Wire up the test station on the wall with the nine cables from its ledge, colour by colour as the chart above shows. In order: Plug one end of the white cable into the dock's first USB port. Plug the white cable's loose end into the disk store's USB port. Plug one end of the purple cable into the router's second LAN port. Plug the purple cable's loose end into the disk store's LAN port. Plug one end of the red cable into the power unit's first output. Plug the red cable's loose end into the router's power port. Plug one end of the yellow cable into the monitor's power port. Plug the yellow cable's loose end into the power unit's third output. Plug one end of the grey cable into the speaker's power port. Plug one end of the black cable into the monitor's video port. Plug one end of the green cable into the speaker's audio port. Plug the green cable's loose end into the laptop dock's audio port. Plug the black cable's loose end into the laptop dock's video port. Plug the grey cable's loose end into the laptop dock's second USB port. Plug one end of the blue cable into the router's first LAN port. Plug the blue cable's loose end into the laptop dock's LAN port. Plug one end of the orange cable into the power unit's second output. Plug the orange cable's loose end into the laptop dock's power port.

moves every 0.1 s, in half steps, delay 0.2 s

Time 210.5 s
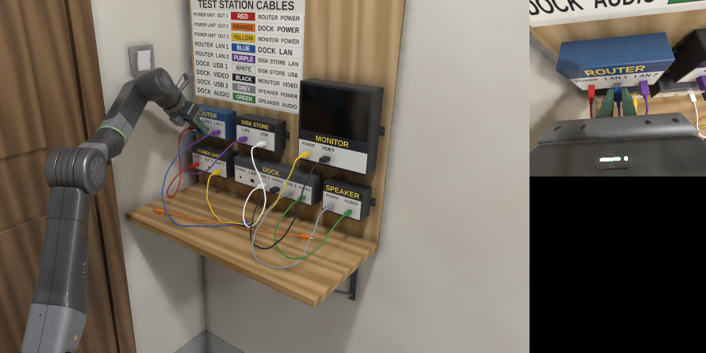C522 R454599595544570555578500438014e400590480

R509496511
R512498513
R514498515
R501498498500500500500
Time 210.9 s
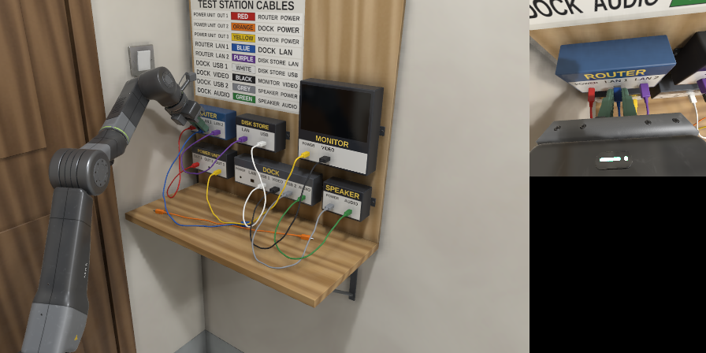C522 R454599596544571555578499438014e401591483

R501498498501500498500
hold
hold
R501498498503500500500
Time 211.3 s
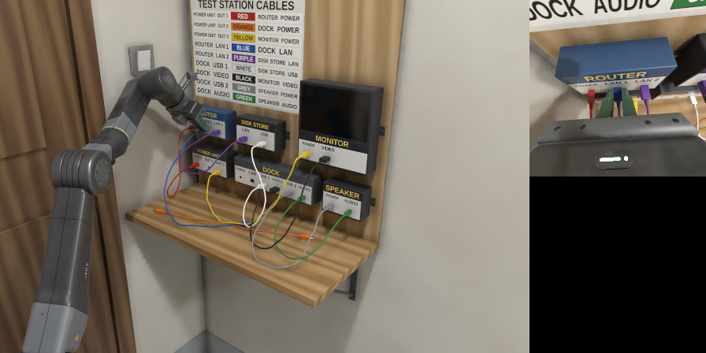C522 R455599596544571555578499438014e401592483

hold
R503498500501500498516
R503498500501500498500
hold
